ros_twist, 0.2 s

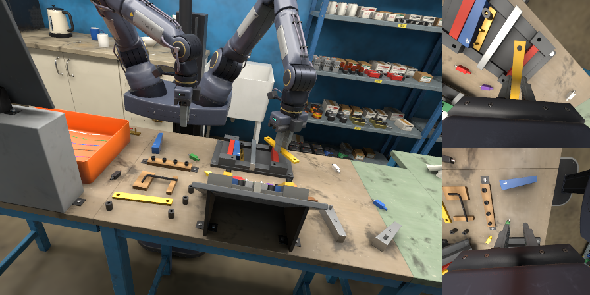R 406 119 121, 0 0 -100, -100 -8 0, 28. L 417 441 84, 1 0 -100, -57 82 0, 20. Base. Camera 1128 301 487, -85 -6 -52, -13 99 10

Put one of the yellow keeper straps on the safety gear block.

right_twist: {linear: {x: 0.066, y: -0.267, z: 0.001}, angular: {x: 0.02, y: 0.00, z: -0.06}}
right_gripper: {position: 0.028}
left_twist: {linear: {x: -0.049, y: -0.276, z: 0.002}, angular: {x: -0.01, y: -0.01, z: -1.12}}
left_gripper: {position: 0.000}
cmd_vel: {linear: {x: 0.000, y: 0.000}, angular: {z: 0.00}}
